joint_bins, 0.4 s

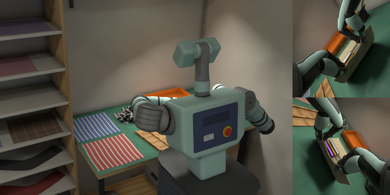R joints 5 47 5 138 82 -105 46, 378 -286 84, -6 -2 -100, 93 36 -6, 0, tips 13 33 105, 18 41 105, 4 38 106. L joints 88 1 -82 97 69 -115 138, 375 -184 81, 9 -2 -100, -97 24 -9, 0, tips 11 -32 105, 19 -40 105, 4 -37 105. Torso joints 198. Base. Camera -899 811 1013, 78 -44 -44, -49 -87 2

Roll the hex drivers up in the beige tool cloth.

139 129 124 124 123 125 142 0 128 128 128 128 128 128 128 128 128 129 138 140 125 139 142 101 0 128 128 128 128 128 128 128 128 128 128 128 128 128
